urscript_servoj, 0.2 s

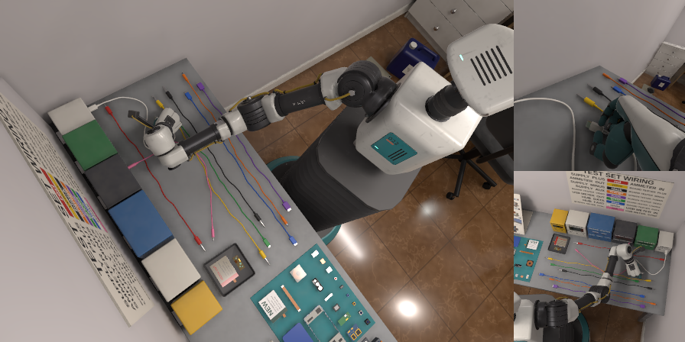R joints 25 35 56 -5 -108 158, 327 -646 11, 5 -42 -91, -99 -13 0, 2, tips 18 33 105, 19 58 106, 7 43 73, -10 40 65, -22 39 59. Torso joints 334. Base. Camera 638 -206 1118, -34 -5 -94, -61 77 18
servoj([0.4368, 0.6165, 0.9713, -0.0788, -1.8803, 2.7539])
rq_move(249)
set_thumb([0.018, 0.033, 0.105])
set_index([0.019, 0.058, 0.106])
set_middle([0.007, 0.043, 0.073])
set_ring([-0.010, 0.040, 0.065])
set_little([-0.022, 0.039, 0.059])
set_torso([0.334])
set_base([0.000, 0.000, 0.0000])

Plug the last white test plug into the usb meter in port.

servoj([0.4135, 0.6233, 0.9936, -0.0626, -1.8816, 2.7650])
rq_move(251)
set_thumb([0.017, 0.035, 0.106])
set_index([0.018, 0.059, 0.108])
set_middle([0.007, 0.043, 0.074])
set_ring([-0.009, 0.040, 0.066])
set_little([-0.021, 0.038, 0.060])
set_base([0.000, 0.000, -0.0002])
